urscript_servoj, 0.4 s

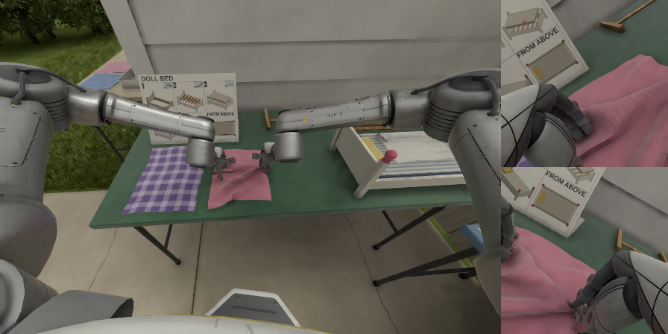R joints 89 39 -95 101 -132 53 -85, 611 8 43, 1 16 -99, 99 16 3, 0, tips 18 49 132, 25 58 135, 6 55 134, -11 51 131. L joints 83 57 -98 112 -138 60 -77, 598 174 17, 4 -8 -100, -99 -15 -3, 49, tips 12 -10 134, 25 -74 136, 6 -76 135, -11 -75 131. Torso joints 632. Base. Head 6 48. Camera 134 9 569, 66 7 -75, 11 -99 0
servoj([1.5541, 0.6826, -1.6611, 1.7627, -2.2991, 0.9253, -1.4903]) # right
rq_move(255) # right
set_thumb([0.018, 0.049, 0.132]) # right
set_index([0.025, 0.058, 0.135]) # right
set_middle([0.006, 0.055, 0.134]) # right
set_ring([-0.011, 0.051, 0.131]) # right
servoj([1.4541, 0.9929, -1.7115, 1.9498, -2.4103, 1.0531, -1.3378]) # left
rq_move(135) # left
set_thumb([0.012, -0.010, 0.134]) # left
set_index([0.025, -0.074, 0.136]) # left
set_middle([0.006, -0.076, 0.135]) # left
set_ring([-0.011, -0.075, 0.131]) # left
set_torso([0.632])
set_base([0.000, 0.000, 0.0000])
set_head([0.1055, 0.8374])

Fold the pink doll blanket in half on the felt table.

servoj([1.5546, 0.6834, -1.6605, 1.7645, -2.2996, 0.9259, -1.4892]) # right
set_thumb([0.022, 0.075, 0.118]) # right
set_index([0.021, 0.039, 0.126]) # right
set_middle([0.006, 0.046, 0.130]) # right
set_ring([-0.011, 0.052, 0.131]) # right
servoj([1.4458, 0.9903, -1.7115, 1.9540, -2.4293, 1.0568, -1.3257]) # left
rq_move(255) # left
set_thumb([0.017, -0.059, 0.121]) # left
set_index([0.022, -0.049, 0.127]) # left
set_middle([0.006, -0.060, 0.130]) # left
set_ring([-0.011, -0.067, 0.131]) # left
set_base([0.000, 0.000, 0.0002])
